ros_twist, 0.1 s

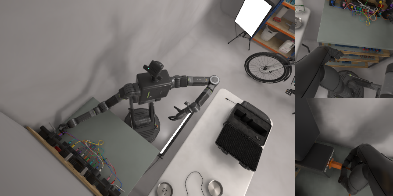R 113 -885 27, 43 -36 -83, -81 -56 -18, 0, tips 17 39 105, 19 53 107, 6 44 65, -10 42 58, -22 40 52. L 235 134 258, -63 -41 -66, -71 65 27, 96, tips 15 12 123, 21 -106 124, 4 -106 125, -13 -107 122, -28 -104 102. Base. Camera 754 -457 1720, -43 24 -87, 28 95 13

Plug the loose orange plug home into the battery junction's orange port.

right_twist: {linear: {x: -0.009, y: 0.011, z: 0.002}, angular: {x: 0.00, y: 0.00, z: 0.00}}
right_gripper: {position: 0.010}
right_thumb: {thumb_x: 0.006, thumb_y: -0.017, thumb_z: 0.012}
right_index: {index_x: -0.001, index_y: 0.021, index_z: 0.001}
right_middle: {middle_x: 0.000, middle_y: 0.015, middle_z: 0.021}
right_ring: {ring_x: 0.001, ring_y: 0.010, ring_z: 0.019}
right_little: {little_x: 0.001, little_y: 0.010, little_z: 0.024}
left_twist: {linear: {x: 0.002, y: -0.005, z: 0.000}, angular: {x: 0.00, y: 0.00, z: 0.00}}
left_gripper: {position: 0.096}
left_thumb: {thumb_x: 0.000, thumb_y: 0.000, thumb_z: 0.000}
left_index: {index_x: 0.000, index_y: 0.000, index_z: 0.000}
left_middle: {middle_x: 0.000, middle_y: 0.000, middle_z: 0.000}
left_ring: {ring_x: 0.000, ring_y: 0.000, ring_z: 0.000}
left_little: {little_x: 0.000, little_y: 0.000, little_z: 0.000}
cmd_vel: {linear: {x: 0.000, y: 0.000}, angular: {z: 0.00}}
